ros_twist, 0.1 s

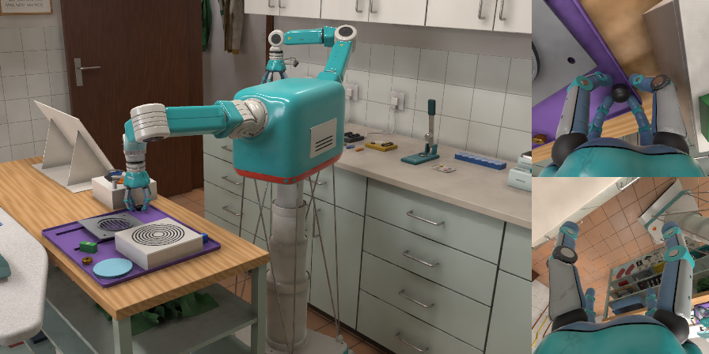R 326 -420 288, 0 0 -100, 0 100 0, 126, tips 0 -73 123, 72 0 123, 0 72 123, -72 0 123. L 323 437 16, 0 0 -100, 100 -5 0, 34, tips 0 25 123, 23 0 123, 0 -23 123, -22 0 123. Base. Camera -953 1677 710, 51 -80 -32, -84 -54 1

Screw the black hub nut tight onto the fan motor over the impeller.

right_twist: {linear: {x: 0.000, y: 0.000, z: 0.000}, angular: {x: 0.00, y: 0.00, z: 0.00}}
right_gripper: {position: 0.126}
right_thumb: {thumb_x: 0.000, thumb_y: 0.000, thumb_z: 0.000}
right_index: {index_x: 0.000, index_y: 0.000, index_z: 0.000}
right_middle: {middle_x: 0.000, middle_y: 0.000, middle_z: 0.000}
right_ring: {ring_x: 0.000, ring_y: 0.000, ring_z: 0.000}
left_twist: {linear: {x: 0.000, y: 0.000, z: 0.000}, angular: {x: 0.00, y: 0.00, z: 0.00}}
left_gripper: {position: 0.030}
left_thumb: {thumb_x: 0.000, thumb_y: 0.000, thumb_z: 0.000}
left_index: {index_x: 0.000, index_y: 0.000, index_z: 0.000}
left_middle: {middle_x: 0.000, middle_y: 0.016, middle_z: 0.001}
left_ring: {ring_x: 0.015, ring_y: 0.000, ring_z: 0.001}
cmd_vel: {linear: {x: 0.000, y: 0.000}, angular: {z: 0.00}}
